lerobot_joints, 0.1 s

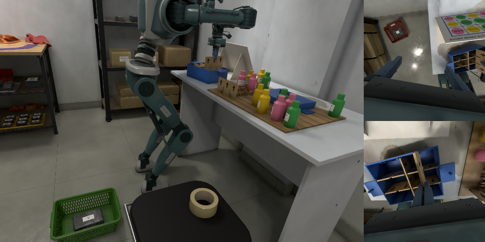R joints 91 21 -95 110 -91 85 73, 371 -20 896, 0 1 -100, 28 -96 0, 3. L joints 136 51 -125 83 -63 96 10, 482 351 1108, 1 0 -100, -26 -97 0, 110. Torso joints 354. Base. Camera -321 -1284 1119, 33 84 -43, 94 -34 7
{"right_j1.pos": 90.7, "right_j2.pos": 20.7, "right_j3.pos": -95.5, "right_j4.pos": 110.1, "right_j5.pos": -91.4, "right_j6.pos": 84.5, "right_j7.pos": 73.1, "right_grip.pos": 3, "left_j1.pos": 136.4, "left_j2.pos": 50.8, "left_j3.pos": -125.4, "left_j4.pos": 82.6, "left_j5.pos": -63.4, "left_j6.pos": 96.0, "left_j7.pos": 9.6, "left_grip.pos": 100, "t1.pos": 354.1, "forward.pos": 0.0, "left.pos": 0.0, "turn_left.pos": 0.0}

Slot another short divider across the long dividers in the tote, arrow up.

{"right_j1.pos": 89.6, "right_j2.pos": 20.5, "right_j3.pos": -96.5, "right_j4.pos": 109.9, "right_j5.pos": -93.0, "right_j6.pos": 83.5, "right_j7.pos": 73.2, "right_grip.pos": 0, "left_j1.pos": 136.4, "left_j2.pos": 50.8, "left_j3.pos": -125.4, "left_j4.pos": 82.6, "left_j5.pos": -63.4, "left_j6.pos": 96.0, "left_j7.pos": 9.6, "left_grip.pos": 100, "t1.pos": 354.1, "forward.pos": 0.0, "left.pos": 0.0, "turn_left.pos": 0.0}
